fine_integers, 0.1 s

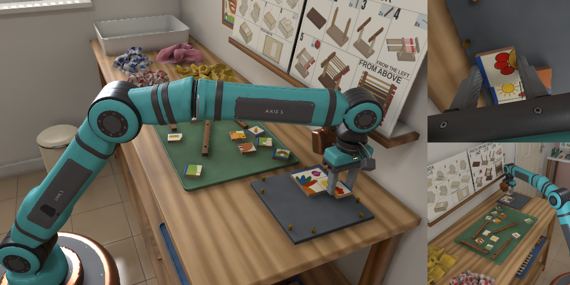R 760 -581 48, 0 0 -100, -96 28 0, 48. Camera 70 -945 646, 51 67 -55, 80 -61 0
75954,-58067,4788,18881,-25079,18,4755

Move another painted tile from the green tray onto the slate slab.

75935,-58178,3914,18864,-25091,30,4555
